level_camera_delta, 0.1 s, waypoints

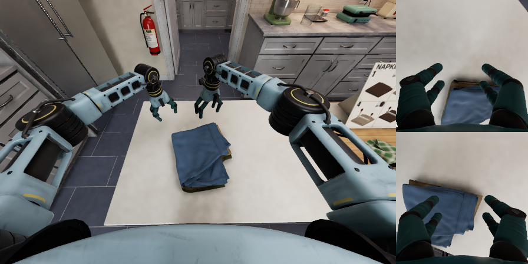R 46 472 463, -7 100 -5, 86 9 51, 80, tips 19 -48 131, 19 48 131, -19 48 131, -19 -48 131. L -162 497 473, 12 99 7, 85 -14 51, 69, tips 18 43 131, 19 -42 131, -19 -42 131, -19 43 131. Base. Head 0 54. Camera 621, 0 82 58, 100 0 0

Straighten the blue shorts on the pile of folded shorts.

R500499499500500500501t500500500i500499500m500500500r500500500 L499499498501500500500t500500500i500500500m500500500r500501500 B501499501 E499500
